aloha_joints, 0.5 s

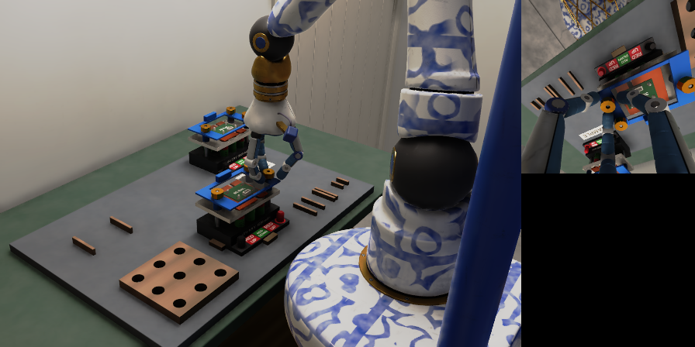R joints 60 17 52 129 -21 42 -23, 388 -81 123, 0 0 -100, 87 49 0, 30, tips 0 -23 146, 20 11 146, -20 11 147. Torso joints 517. Base. Camera -161 666 630, 53 -70 -48, -79 -61 2
[1.048, 0.305, 0.901, 2.249, -0.363, 0.732, -0.406, 0.21, 0.000, -0.023, 0.146, 0.020, 0.011, 0.146, -0.020, 0.011, 0.147, 0.517, 0.000, 0.000, 0.000]

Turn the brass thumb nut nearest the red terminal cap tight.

[1.248, 0.424, 1.165, 2.246, -0.559, 0.805, -1.314, 0.21, 0.000, -0.023, 0.146, 0.020, 0.011, 0.147, -0.020, 0.011, 0.146, 0.517, 0.000, 0.000, 0.000]
